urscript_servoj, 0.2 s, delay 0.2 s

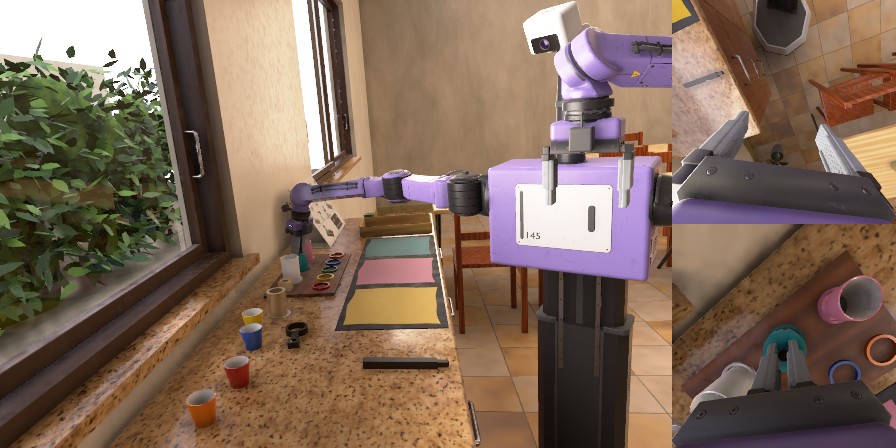R joints 88 115 87 50 -67 -87 -131, 89 -890 88, 1 -26 -97, -100 -4 0, 15. L joints 146 32 69 96 96 121 -163, 410 107 375, 0 0 -100, 0 100 0, 94. Torso joints 790. Base. Camera 1218 272 543, -74 -63 -23, -63 77 -10
servoj([1.5313, 2.0110, 1.5160, 0.8769, -1.1647, -1.5116, -2.2846]) # right
rq_move(215) # right
servoj([2.5567, 0.5603, 1.2073, 1.6825, 1.6683, 2.1138, -2.8410]) # left
rq_move(0) # left
set_torso([0.790])
set_base([0.000, 0.000, 0.0000])

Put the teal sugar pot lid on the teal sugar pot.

servoj([1.5318, 2.0110, 1.5132, 0.8773, -1.1639, -1.5102, -2.2848]) # right
rq_move(134) # right
set_base([0.000, 0.000, -0.0001])
